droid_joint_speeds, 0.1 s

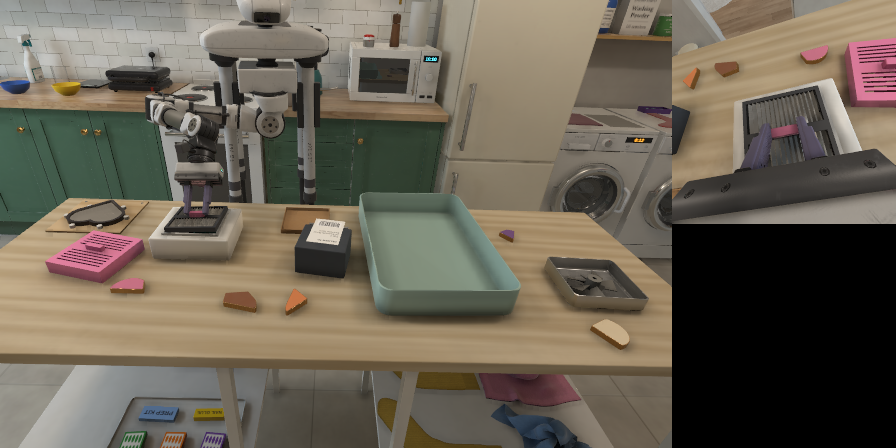R joints 90 97 -82 124 -112 61 -127, 746 -197 96, 69 -9 -72, -15 -99 -3, 35. Torso joints 554. Base. Camera 1665 -6 567, -85 16 -50, 16 99 3

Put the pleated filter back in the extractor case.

[-0.05, 0.04, -0.02, -0.05, 0.06, 0.04, -0.04, 0.72, 0.000, 0.000, 0.000, 0.00]
